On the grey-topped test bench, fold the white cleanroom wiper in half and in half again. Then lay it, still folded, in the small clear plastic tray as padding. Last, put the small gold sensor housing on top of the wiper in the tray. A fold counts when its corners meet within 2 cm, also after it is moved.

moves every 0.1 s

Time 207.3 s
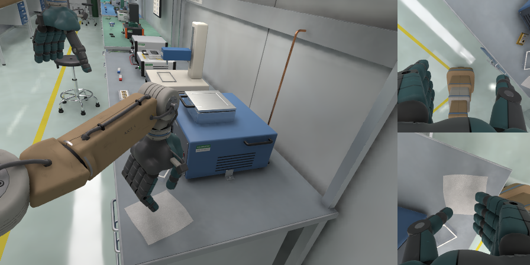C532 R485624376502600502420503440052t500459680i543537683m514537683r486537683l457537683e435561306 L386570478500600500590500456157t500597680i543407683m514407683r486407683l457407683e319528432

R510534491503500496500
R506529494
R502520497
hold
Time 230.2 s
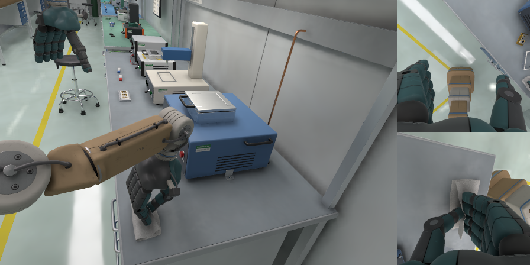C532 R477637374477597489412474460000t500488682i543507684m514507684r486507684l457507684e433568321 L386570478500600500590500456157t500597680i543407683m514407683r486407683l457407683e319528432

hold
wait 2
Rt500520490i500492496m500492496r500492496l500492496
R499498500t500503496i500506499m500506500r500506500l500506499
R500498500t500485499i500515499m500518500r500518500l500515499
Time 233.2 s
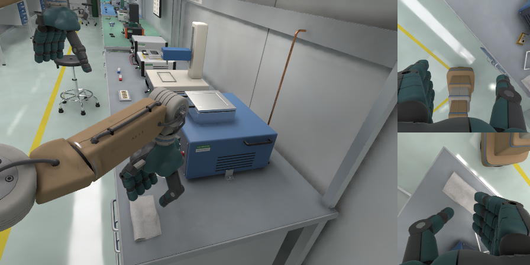C532 R481624376491600500418492557048t500462680i543535684m514535684r486535684l457535684e436562310 L386570478500600500590500456157t500597680i543407683m514407683r486407683l457407683e319528432

R495492498499533495500
R496492498499532495500
R495492498498531495500
R496493499499525496500 L496499498
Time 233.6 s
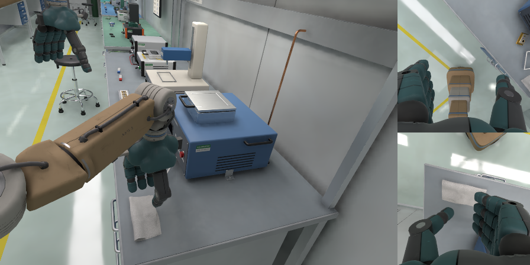C532 R480621375499600500453499588048t500462680i543535684m514535684r486535684l457535684e435561305 L386570478500600500590500456157t500597680i543407683m514407683r486407683l457407683e319528432

R497495498499517497500
R498497498499508499500
R498497499500502500500
hold
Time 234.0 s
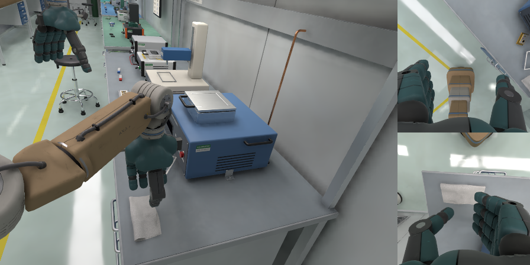C532 R480621375500600500463500593048t500462680i543535684m514535684r486535684l457535684e435561304 L386570478500600500590500456157t500597680i543407683m514407683r486407683l457407683e319528432

hold
hold
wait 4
R496503497499501500500
R493514495498502499500
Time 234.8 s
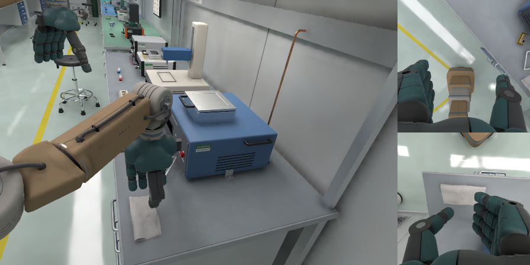C532 R479623374500600499464501593048t500462680i543535684m514535684r486535684l457535684e435561304 L386570478500600500590500456157t500597680i543407683m514407683r486407683l457407683e319528432

R490524493497502498500
R488529492496503498500
R489528492496503498500
R494523495
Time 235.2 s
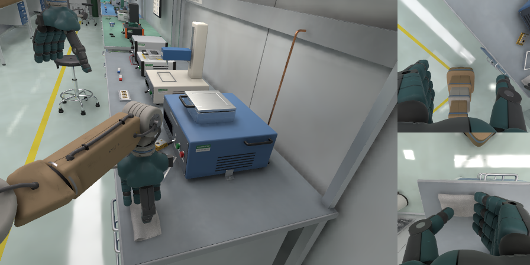C532 R475635371502600493467507594048t500462680i543535684m514535684r486535684l457535684e430570304 L386570478500600500590500456157t500597680i543407683m514407683r486407683l457407683e319528432

R497516498
R498507499
R498501499
R499500499
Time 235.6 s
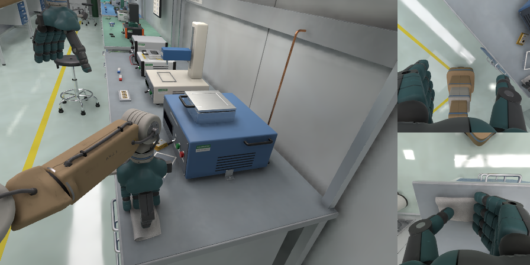C532 R475639371503600493467507594048t500462680i543535684m514535684r486535684l457535684e428572305 L386570478500600500590500456157t500597680i543407683m514407683r486407683l457407683e319528432

R499500499
hold
hold
hold
R499500500500497500500
